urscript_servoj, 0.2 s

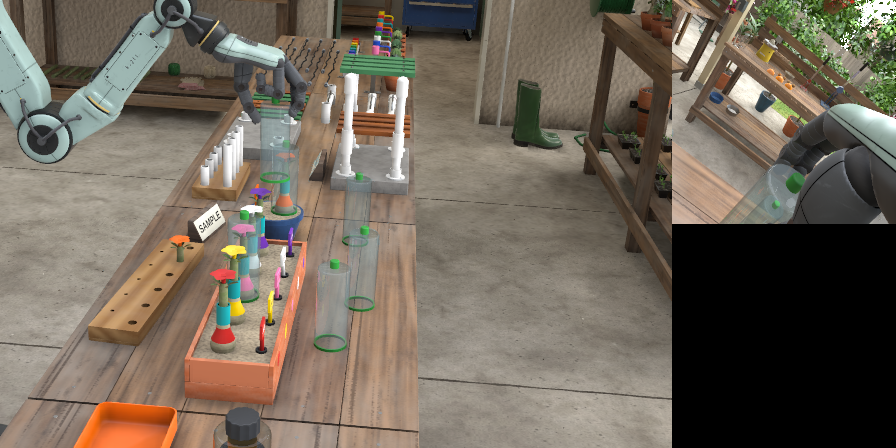R joints -15 21 121 0 -90 0, 656 175 352, 26 7 -96, 93 24 27, 52, tips 20 20 149, 31 90 150, 8 90 150, -13 51 68. Torso joints 743. Base. Camera 1182 -1465 817, -22 90 -37, 97 25 5
servoj([-0.2638, 0.3698, 2.1169, -0.0021, -1.5652, 0.0087])
rq_move(140)
set_thumb([0.020, 0.020, 0.149])
set_index([0.031, 0.090, 0.150])
set_middle([0.008, 0.090, 0.150])
set_ring([-0.013, 0.051, 0.068])
set_torso([0.743])
set_base([0.000, 0.000, 0.0000])

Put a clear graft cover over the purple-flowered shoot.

servoj([-0.2465, 0.3306, 2.1650, -0.0010, -1.5909, 0.0032])
rq_move(173)
set_thumb([0.021, 0.031, 0.147])
set_index([0.031, 0.085, 0.149])
set_middle([0.008, 0.086, 0.149])
set_base([0.000, 0.000, 0.0004])
